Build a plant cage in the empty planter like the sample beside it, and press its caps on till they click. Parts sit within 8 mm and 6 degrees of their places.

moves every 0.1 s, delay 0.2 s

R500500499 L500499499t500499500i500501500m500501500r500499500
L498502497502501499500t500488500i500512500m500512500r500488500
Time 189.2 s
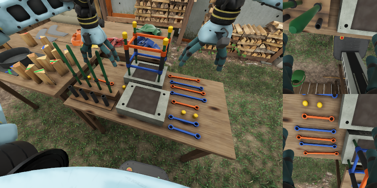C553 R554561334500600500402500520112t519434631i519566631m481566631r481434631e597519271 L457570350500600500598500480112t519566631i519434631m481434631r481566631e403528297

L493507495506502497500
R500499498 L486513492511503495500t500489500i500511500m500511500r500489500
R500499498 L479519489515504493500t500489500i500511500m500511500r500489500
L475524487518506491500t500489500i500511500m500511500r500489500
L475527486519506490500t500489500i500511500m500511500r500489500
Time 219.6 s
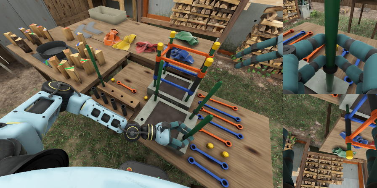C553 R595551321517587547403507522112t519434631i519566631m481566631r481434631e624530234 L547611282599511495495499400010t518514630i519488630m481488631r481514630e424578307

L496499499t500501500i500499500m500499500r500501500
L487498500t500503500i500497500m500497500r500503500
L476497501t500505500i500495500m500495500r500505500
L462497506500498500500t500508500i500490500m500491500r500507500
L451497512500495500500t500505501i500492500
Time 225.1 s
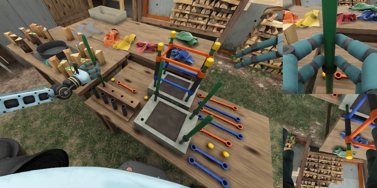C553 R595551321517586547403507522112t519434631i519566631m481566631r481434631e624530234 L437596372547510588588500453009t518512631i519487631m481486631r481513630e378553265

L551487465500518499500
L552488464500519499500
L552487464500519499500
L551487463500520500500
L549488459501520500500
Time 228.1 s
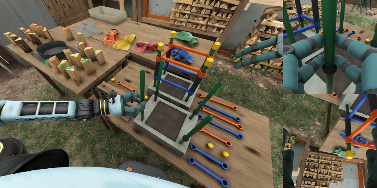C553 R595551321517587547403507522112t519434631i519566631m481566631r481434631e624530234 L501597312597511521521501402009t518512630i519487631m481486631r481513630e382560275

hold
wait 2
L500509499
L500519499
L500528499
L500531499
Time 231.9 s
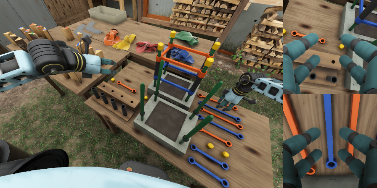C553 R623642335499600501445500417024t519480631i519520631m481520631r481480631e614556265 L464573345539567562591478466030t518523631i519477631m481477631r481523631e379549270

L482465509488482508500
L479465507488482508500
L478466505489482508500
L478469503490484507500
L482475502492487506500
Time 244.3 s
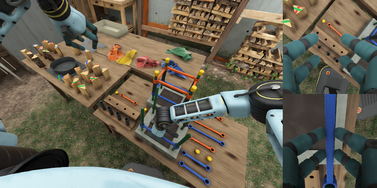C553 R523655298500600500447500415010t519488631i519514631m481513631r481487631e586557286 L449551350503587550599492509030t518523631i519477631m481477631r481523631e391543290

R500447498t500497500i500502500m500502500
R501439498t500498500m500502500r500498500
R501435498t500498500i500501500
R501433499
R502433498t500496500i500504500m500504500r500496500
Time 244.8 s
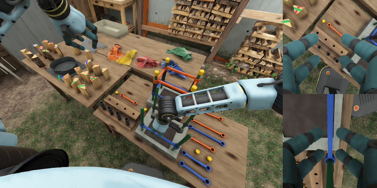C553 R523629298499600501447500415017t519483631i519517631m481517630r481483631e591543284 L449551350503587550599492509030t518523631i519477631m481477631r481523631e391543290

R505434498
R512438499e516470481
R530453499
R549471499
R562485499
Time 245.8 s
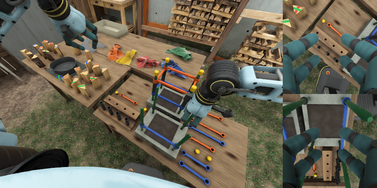C553 R555602298498600500447500415025t519479631i519520631m481521631r481479631e618534255 L449551350503587550599492509030t518523631i519477631m481477631r481523631e391543290

R566516497
R565521498
R560530500
R555538502500501498500
R545548505
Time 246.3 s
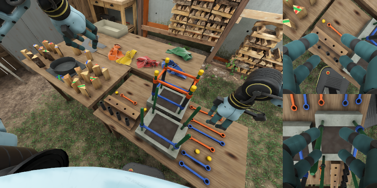C553 R583609298498600500447499415025t519479631i519520631m481521631r481479631e627543235 L449551350503587550599492509030t518523631i519477631m481477631r481523631e391543290

R536555507
R528560508
R523563509
R520564509
R518565509
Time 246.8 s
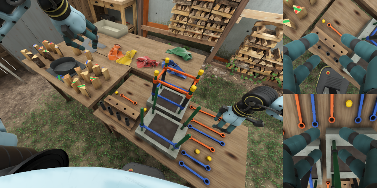C553 R599635302499600500447499415025t519479631i519520631m481521631r481479631e627549236 L449551350503587550599492509030t518523631i519477631m481477631r481523631e391543290

R518565509
R518565509
R518564509
R518564509
R517561509
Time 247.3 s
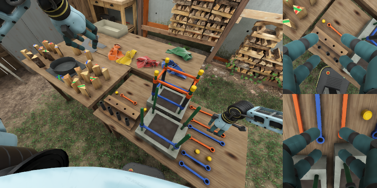C553 R607664307499600499447499415025t519479631i519520631m481521631r481479631e623558249 L449551350503587550599492509030t518523631i519477631m481477631r481523631e391543290

R516556508
R512544506
R509531504
R505517501
hold
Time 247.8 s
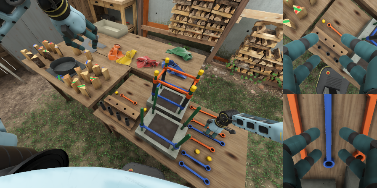C553 R612683310499600500447499415025t519479631i519520631m481521631r481479631e615571258 L449551350503587550599492509030t518523631i519477631m481477631r481523631e391543290

hold
hold
hold
R500507499
R500514499
R500521499
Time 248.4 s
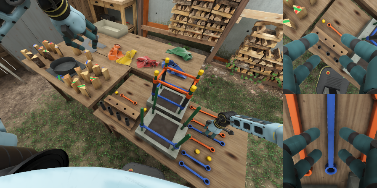C553 R613685310500600500447500415025t519479631i519520631m481521631r481479631e614573259 L449551350503587550599492509030t518523631i519477631m481477631r481523631e391543290

R500523499500501500500t500504500i500496500m500496500r500504500
R500521499
R499516498t500504500i500496500r500504500
Rt500504500i500496500m500496500r500504500
R499503499t500504500i500496500r500504500
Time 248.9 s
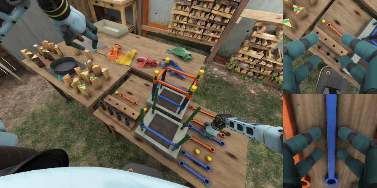C553 R613694310500600500446500416018t519483631i519517631m481517631r481483631e608581261 L449551350503587550599492509030t518523631i519477631m481477631r481523631e391543290

Rt500504500i500496500m500496500r500504500
Rt500504500i500496500m500496500r500504500
Rt500504500i500496500r500504500
R500500498t500501500i500499500m500499500r500501500
R500490498t500504498i500493497m500494497r500506497
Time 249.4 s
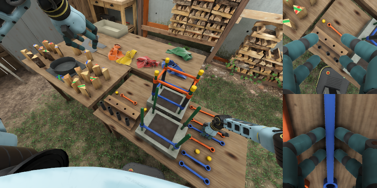C553 R613695310500600500446500416010t519488631i519514631m481513631r481487631e608581261 L449551350503587550599492509030t518523631i519477631m481477631r481523631e391543290

R500477499t500507497i500488495m500488495r500512495e513479498
R495459500t500508496i500486494m500486494r500513494
R489446500m500487495
R482438501m500488495
R479435502
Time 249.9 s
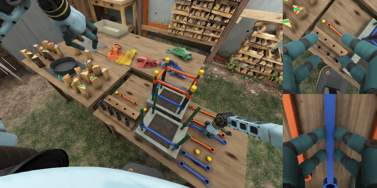C553 R610681310500600501446501416007t519489630i519512630m481512630r481489630e614571259 L449551350503587550599492509030t518523631i519477631m481477631r481523631e391543290

R477434503
R477433503
R477433503e509471489
R477433503e507472490
R476434503
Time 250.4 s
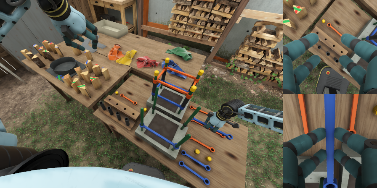C553 R602655312500600501446501416007t519489630i519512630m481512630r481489630e621556252 L449551350503587550599492509030t518523631i519477631m481477631r481523631e391543290

R476433503
R476433503
R477433503
R476434503
R475435504e495477506
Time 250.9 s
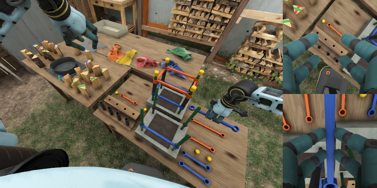C553 R592626314500600501446501416007t519489630i519512630m481512630r481489630e623546248 L449551350503587550599492509030t518523631i519477631m481477631r481523631e391543290

R469438506
R462444509
R451456512
R443468516
R437482519
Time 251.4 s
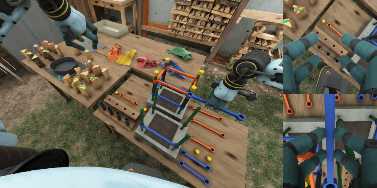C553 R575600318500600500446500416007t519489630i519512630m481512630r481489630e619537254 L449551350503587550599492509030t518523631i519477631m481477631r481523631e391543290

R436493520e463487544
R437501519
R443503518
R457505515
R474506511
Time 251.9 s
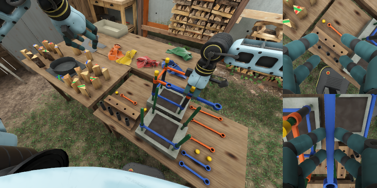C553 R548597326501600499446500416007t519489630i519512630m481512630r481489630e604531272 L449551350503587550599492509030t518523631i519477631m481477631r481523631e391543290

R489505506
hold
hold
R501500499
hold
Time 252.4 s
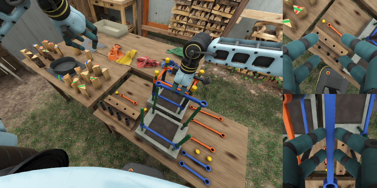C553 R543599329500600500446500416007t519489630i519512630m481512630r481489630e598532277 L449551350503587550599492509030t518523631i519477631m481477631r481523631e391543290

R500501499
R500507498
R500514498
R500519498501499500500
R500521498
R500526498
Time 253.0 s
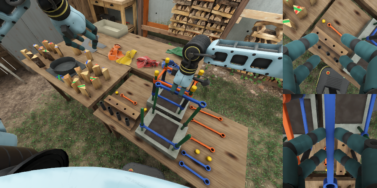C553 R543602329500600500446500416007t519489630i519512630m481512630r481489630e598534277 L449551350503587550599492509030t518523631i519477631m481477631r481523631e391543290

R500534498
R501546499
R501556499
R501561499
R501563498
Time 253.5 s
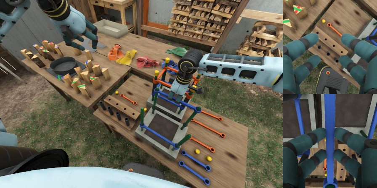C553 R543620329500600500447500415007t519489630i519512630m481512630r481489630e597541280 L449551350503587550599492509030t518523631i519477631m481477631r481523631e391543290

R501563498e487529509
R501561499501501501500t500506498
R501553499
R501544499
R501531499
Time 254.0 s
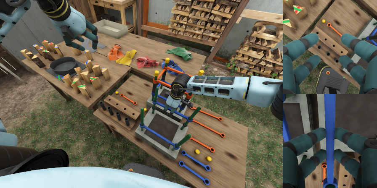C553 R543646329500600500446500416007t519489630i519512630m481512630r481489630e592555283 L449552350503587550599492509030t518523631i519477631m481477631r481523631e391543290

R501521499
R501511499
hold
hold
R500500499500500500500
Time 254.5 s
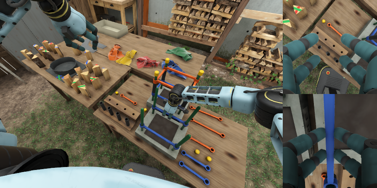C553 R543657329499600501446500416007t519488630i519512630m481512630r481489630e590561284 L449552350503587550599492509030t518523631i519477631m481477631r481523631e391543290

hold
Rt500505498i500491496m500491496r500509496
Rt500502500i500497499m500497499r500503499
R501497499t500499500i500501500m500501500r500499500
R501488499t500497500i500503500m500503500r500497500
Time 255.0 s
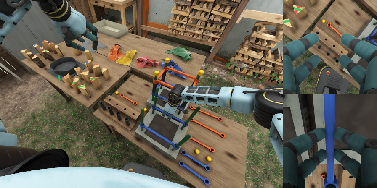C553 R543657329500600501446500416008t519488630i519512630m481512630r481488630e590561284 L449552350503587550599492509030t518523631i519477631m481477631r481523631e391543290

R501475499t500495500i500505500m500505500r500495500
R500458498t500493500i500507500m500507500r500493500
R500444498 L501499498
R501436498
R501432499
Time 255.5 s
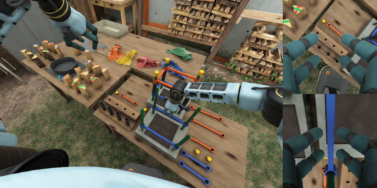C553 R543645329499600501446501416022t519481631i519519631m481519630r481481631e594554282 L449552350503587550599492509030t518523631i519477631m481477631r481523631e391543290

R501431499
R501431499m500500501e506467492
R501432498499497500500
R503434497499494500500
R506445495500488500500
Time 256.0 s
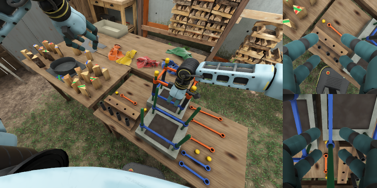C553 R543615329499600501447501415025t519480631i519521631m481521631r481480631e598539278 L449551350503587550599492509030t518523631i519477631m481477631r481523631e391543290

R510457494500482501500
R512467493501478501500
R513470493501477502500
R513471493501477502500
R512471493501477502500
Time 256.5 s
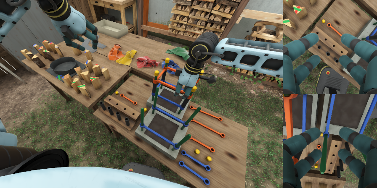C553 R547595327498600502470501405025t519480631i519521631m481520631r481480631e603532273 L449551350503587550599492509030t518523631i519477631m481477631r481523631e391543290

R512471492501476501500
R512472492501476501500
R513477490501476501500
R513483488501477501500
R514492484500477501500
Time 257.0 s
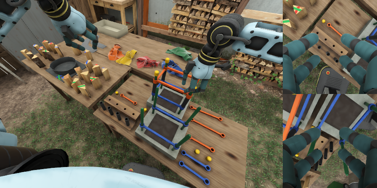C553 R552583324494600503506503400025t519480631i519521631m481520631r481480631e608530267 L449551350503587550599492509030t518523631i519477631m481477631r481523631e391543290

R514499481501477502500
R515510476501477502500e517508480
R516518473501477502500
R517526469501476501500
R517531467501476501500
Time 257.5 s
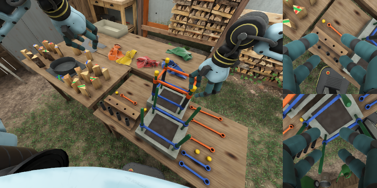C553 R558584316491600502540505409025t519480631i519521631m481520631r481480631e616533259 L449551350503587550599492509030t518523631i519477631m481477631r481523631e391543290

R516534466501476501500
R516534466500477502500
R516534465500477502500
R517534465501477501500
R516534465501477501500
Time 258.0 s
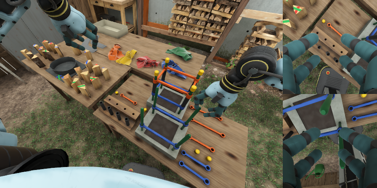C553 R566598302489599500570508429025t519480631i519521631m481520631r481480631e624541246 L449551350503587550599492509030t518523631i519477631m481477631r481523631e391543290

R516534466501477501500
R516535467501476502500
R516535467501476501500
R515535468501476501500
R513536469501477501500
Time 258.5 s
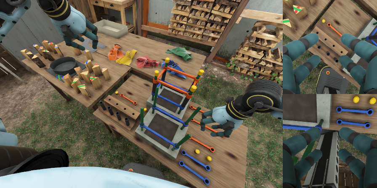C553 R573616286487599497592511461025t519480631i519521631m481520631r481480631e628549230 L449551350503587550599492509030t518523631i519477631m481477631r481523631e391543290

R511537471501477502500
R509538473501477501500
R508540476501476501500
R506541478501476501500
R505542479501476502500
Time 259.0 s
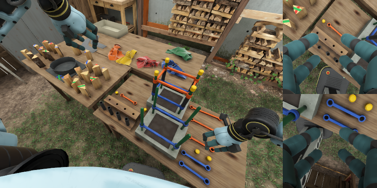C553 R578633275486599493599513496025t519480631i519521631m481520631r481480631e628553220 L449551350503587550599492509030t518523631i519477631m481477631r481523631e391543291

R504541480501477501500
R504542481502477501500
R503542481502477501500
R503542480502477502500
R503541480501477502500
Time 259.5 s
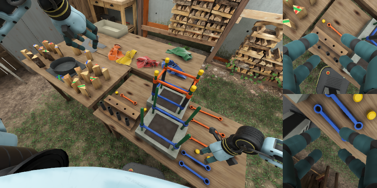C553 R580650267487599491595515528025t519480631i519521631m481520631r481480631e628556221 L450551350503587550599492509030t518523631i519477631m481477631r481523631e391543291

R503542481501477502500
R503542481501476501500
R504542481502476501500e497516514
R504541480502477501500e496518512
R504540481502478502500
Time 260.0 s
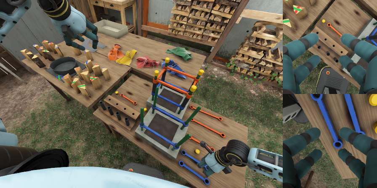C553 R581669259488599487578517560025t519480631i519521631m481520631r481480631e627561227 L449551350503587550599492509030t518523631i519477631m481477631r481523631e391543290

R503536482501480502500
R502528486501484501500e495516508
R501520490501489500500e496513503
R500511495501494500500
R500504497
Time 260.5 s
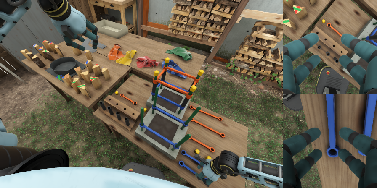C553 R583684252490598486558517580025t519480631i519521631m481520631r481480631e625569231 L450551350503587550599492509030t518523631i519477631m481477631r481523631e391543290

hold
hold
R500500500500500500500
hold
hold
R499506499
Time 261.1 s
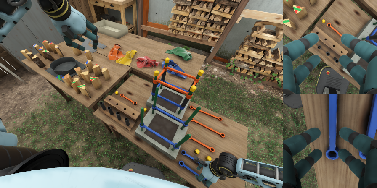C553 R583685252490599486556517581025t519480631i519521631m481520631r481480631e625570231 L449551350503587550599492509030t518523631i519477631m481477631r481523631e391543290

R498513498
R498520498
R499522499t500504501i500496501m500494500r500504501
R499520499
R499515499t500504500i500496500m500494499r500504500
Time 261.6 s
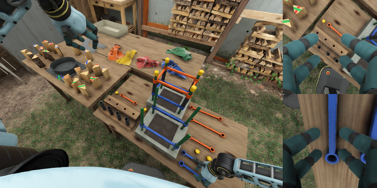C553 R582691251490598486556517581023t519480631i519520631m481519631r481480631e623574234 L450551350503587550599492509030t518523631i519477631m481477631r481523631e391543291

R500508499t500506500i500494500m500494500r500505500
Rt500506500i500494500m500495500r500506500
Rt500505500
Rt500502499i500499499m500498499r500502499
Rt500504498i500493497m500492497r500507497
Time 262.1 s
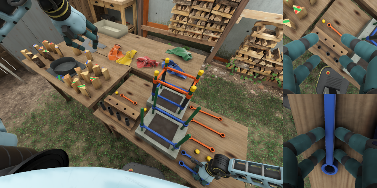C553 R582695252490599486556517581010t519487632i519513631m481512631r481486631e622576236 L450551350503587550599492509030t518523631i519477631m481477631r481523631e391543290

R500500499t500508496i500488494m500486494r500513494
R500490499t500509496i500486494m500485493r500514493
R500477500500501500500r500514494
R501461505500504500500
R501449511500508500500
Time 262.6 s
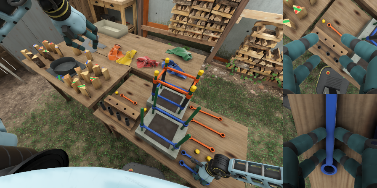C553 R582693252490599486556517581007t519489630i519512630m481511631r481488630e623574234 L449551350503587550599492509030t518523631i519477631m481477631r481523631e391543290

R502442517500512500500
R502438522500515500500
R502437524500516500500
R502437525499517501500
R503437525499517501500
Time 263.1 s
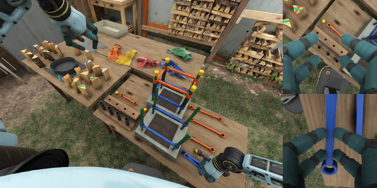C553 R583670258488599488568517572007t519489630i519512630m481511631r481488630e627561223 L449551350503587550599492509030t518523631i519477631m481477631r481523631e391543291

R503437525500517500500
R503437525500517500500
R502437524500517500500
R502437525500517500500
R502437525500517500500
